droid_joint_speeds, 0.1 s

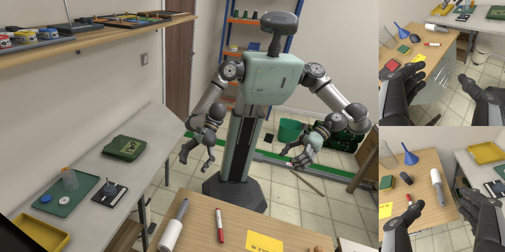R joints 19 31 -5 121 22 -97 108, 612 -425 269, 65 -40 -65, -52 -85 0, 70, tips 0 -44 145, 23 43 147, 0 43 147, -23 43 147. L joints 57 31 -43 109 -71 -13 148, 568 -34 276, 29 -74 -61, -95 -16 -25, 66, tips 0 42 145, 23 -41 146, 0 -41 146, -23 -41 146. Torso joints 773. Base. Camera 1212 -479 827, -84 4 -54, 1 100 6

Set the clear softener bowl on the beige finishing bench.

[0.00, -0.02, 0.01, -0.02, 0.00, 0.01, -0.02, 0.44, 0.000, 0.000, 0.000, 0.000, 0.000, 0.000, 0.000, 0.000, 0.000, 0.000, 0.000, 0.000, 0.01, -0.02, -0.01, -0.02, 0.00, 0.00, -0.01, 0.48, 0.000, 0.000, 0.000, 0.000, 0.000, 0.000, 0.000, 0.000, 0.000, 0.000, 0.000, 0.000, 0.000, 0.010, -0.006, -0.03]
